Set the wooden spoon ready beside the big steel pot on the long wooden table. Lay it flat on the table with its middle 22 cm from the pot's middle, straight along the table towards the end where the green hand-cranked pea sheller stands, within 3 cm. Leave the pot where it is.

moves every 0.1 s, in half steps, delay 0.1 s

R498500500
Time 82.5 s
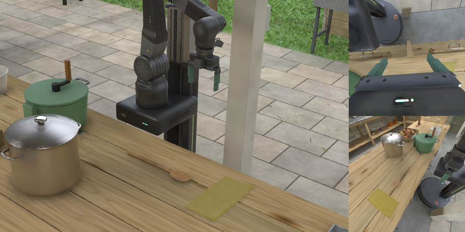C527 R535710714500600500578500438110e484608778

R493506491500494500500
R483518478500484500495
R475530465500474500500
R468538454500466500488
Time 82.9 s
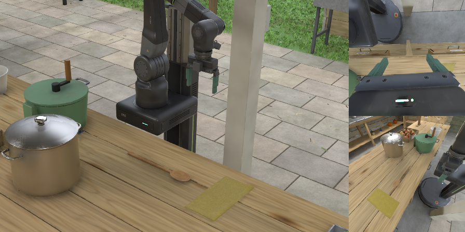C527 R533713711500600500583500445105e486608777

R465540448500462500500
R465540448500462500491
R465540448500462500500
R463540448498462500491
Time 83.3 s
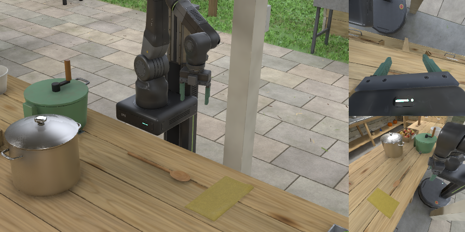C527 R525722700500600501595500470086e492609768

R463538446498462500500
R463536448498462500490
R465538448500462500500
R463538448500462500491
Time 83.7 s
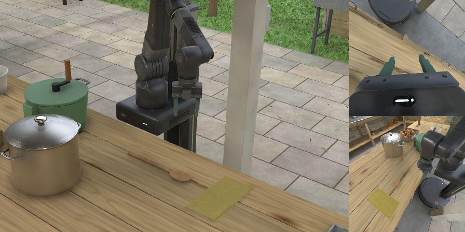C527 R518731688500600500600500499067e496612756

R463538446498462500500
R463538448498462500492
R465538448500462500500
R465538450500462500500
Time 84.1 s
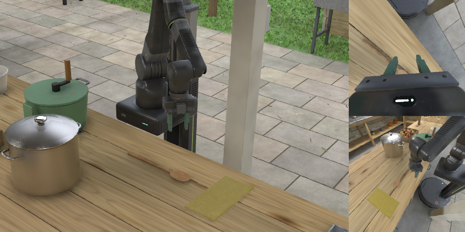C527 R510740676500600500596500528050e498616743

R465538450498462500500
R465538450498462500500
R465540450498464500500
R465542450498464500500
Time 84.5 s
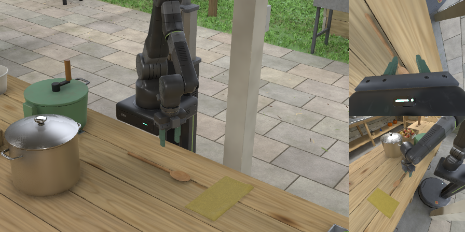C527 R503749664500600500584500554050e499622730

R468542456500464500500
R473540461500466500500
R480532470498474500500
R485524480498482500500
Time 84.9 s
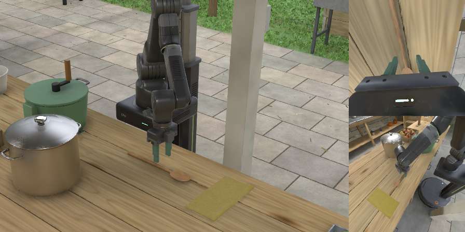C527 R496758654500600501567499574050e497630717

R493514491500490500500
R498504498500496500500
hold
hold
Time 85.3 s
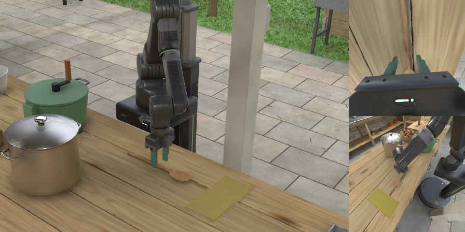C527 R495761652500600501562499579050e497633713

hold
hold
hold
R501496504
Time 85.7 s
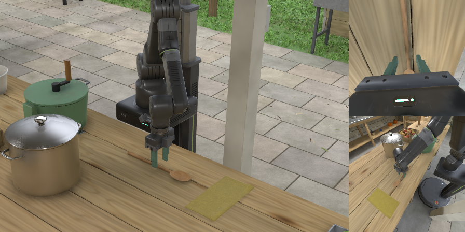C527 R495761652500600500562500579050e497633713

hold
hold
R498502502500500500492
R501514504
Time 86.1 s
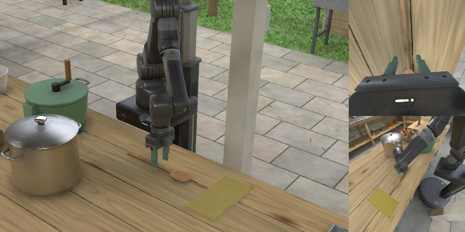C527 R495760652500600500562500579050e497632714

R503526506498500500484
R502526504
R500516502
R498508502
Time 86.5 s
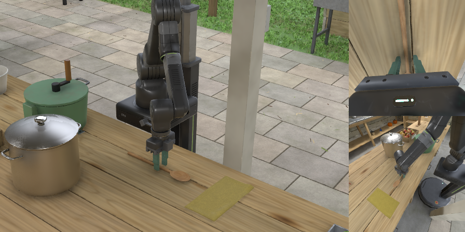C527 R495765653500600500562500579034e498634712

hold
hold
R500498502500500500466
hold
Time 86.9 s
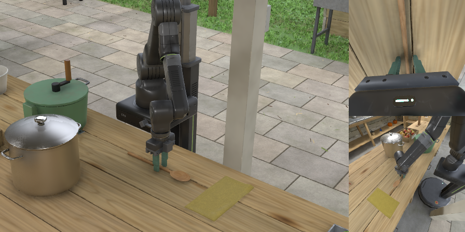C527 R495766653500600500562500579034e498635711

hold
hold
hold
hold
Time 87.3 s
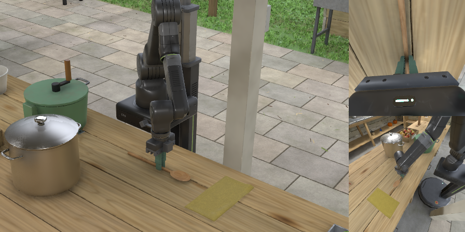C527 R495766653500600500562500579010e498635711

hold
hold
R498482502
R496466499500502500500
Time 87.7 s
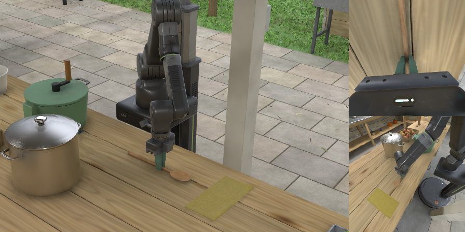C527 R495766653500600500562500579010e498635711

R480454484500514500500
R461452467500526500500
R450464456500532500500
R448480454500536500500
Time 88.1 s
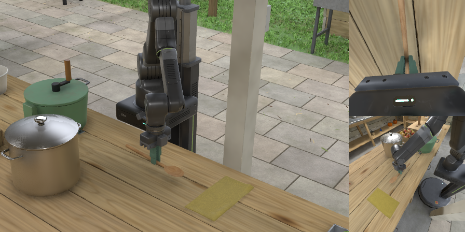C527 R490756648500600500572500570010e495632713

R450490454500536502500
R450494456498536502500
R450498458498536500500
R452498458498534500500
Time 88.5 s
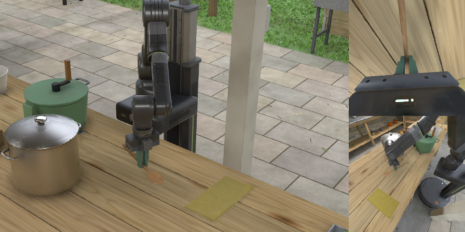C527 R478755637499600500588501547010e489636708

R452498458500534500500
R454496458500536500500
R454498460500536500500
R454498460498536500500
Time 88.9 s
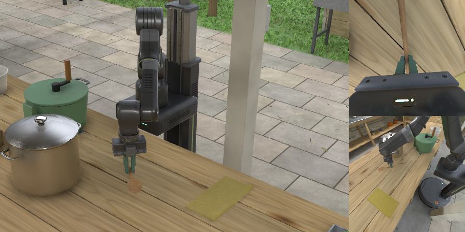C527 R468755627500600500598500522010e483641702

R455498461498534500500
R455498461500534500500
R457498461500536500500
R455500461498536500500
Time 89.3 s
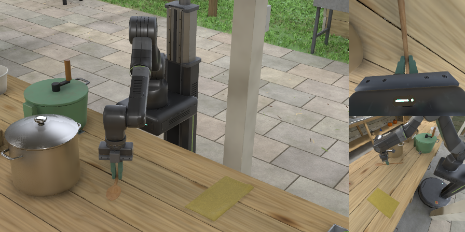C527 R458755618500600501600500495010e478648696

R455502461498534500500
R455506461498534500500
R457510461500536500500
R457514461500536500500
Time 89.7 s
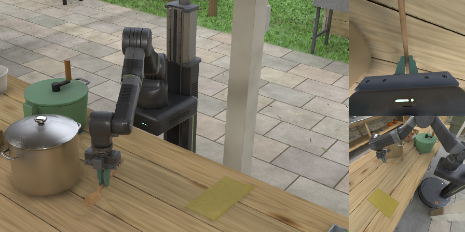C527 R448756609500600500595500468010e473657690

R457518461498536500500
R457520463498534500500
R464518468500528500500
R473514477500520500500
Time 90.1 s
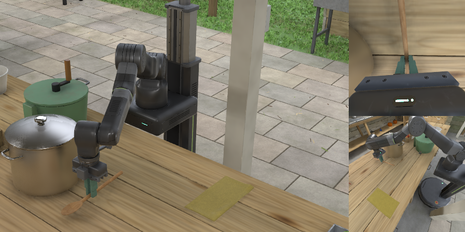C527 R439761600500600500583500444010e468669684

R487506490498510500500
R496500501498504500500
hold
hold
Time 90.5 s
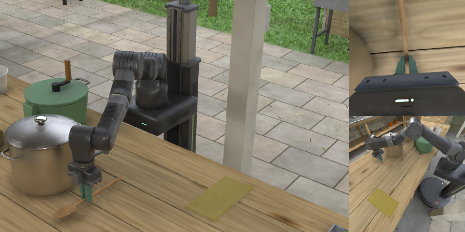C527 R436762598500600500578500438010e466676681

R500510502
R500520502500498500500
R500518502
R500506502500500500522
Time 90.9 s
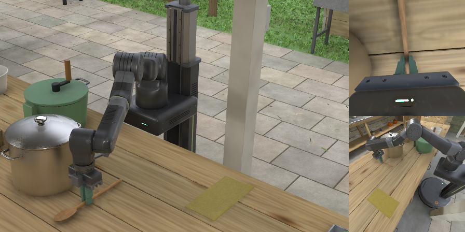C527 R436765598500600500579500439010e466677681

R498500502
hold
hold
R501498504
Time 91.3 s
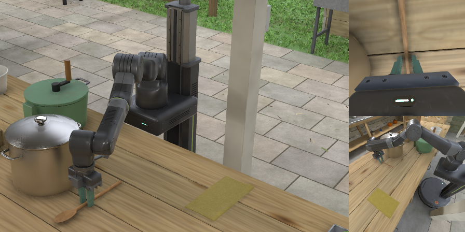C527 R436766597500600500579500438032e466678680

hold
hold
hold
R500474502500500500523
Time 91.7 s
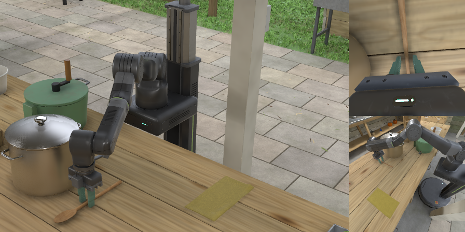C527 R436766598500600500579500438032e466678681

R502448504500500500540
R513422504500500500540
R525408507500500500540
R539406509500500500540
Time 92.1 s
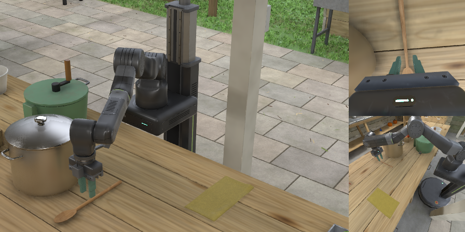C527 R438754598500600500579500438037e466673682

R552416511500500500540
R548438512500500500540
R536460512
R517482508
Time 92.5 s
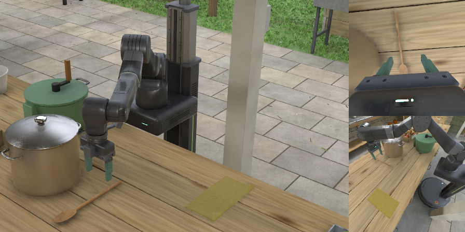C527 R448738600500600500579500438088e472662687

R505494505
hold
R500498502
hold
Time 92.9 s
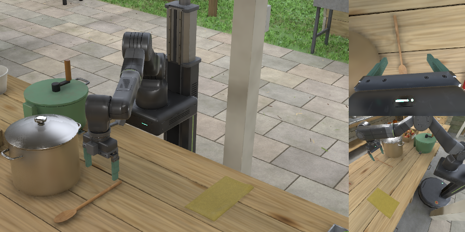C527 R449737600500600500579500438110e473660688

hold
hold
hold
hold
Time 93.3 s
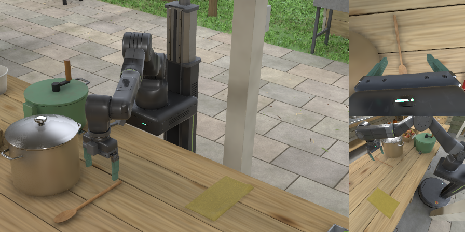C527 R449737600500600500579500438110e473660688

hold
hold
hold
hold
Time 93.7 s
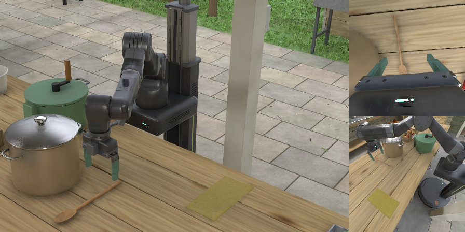C527 R449737600500600500579500438110e473660688

hold
hold
hold
hold
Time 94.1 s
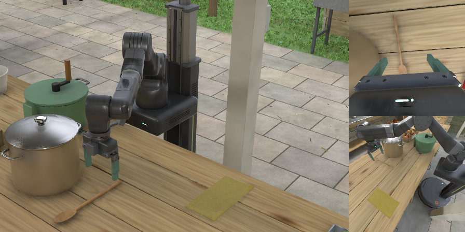C527 R449737600500600500579500438110e473660688

hold
hold
hold
hold
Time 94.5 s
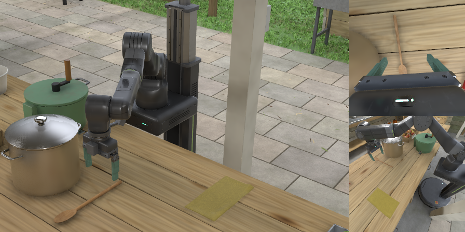C527 R449737600500600500579500438110e473660688

done
